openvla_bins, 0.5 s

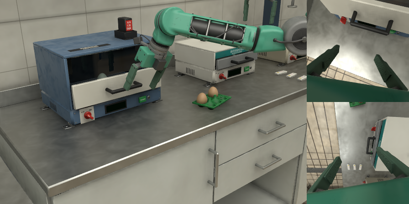R 444 -350 1490, -2 93 36, -80 -23 55, 104. L -43 -56 1184, -39 77 50, 74 -6 67, 104. Camera 543, -3 -93 -37

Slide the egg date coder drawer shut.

128 128 129 128 128 128 255 129 127 128 128 128 128 254
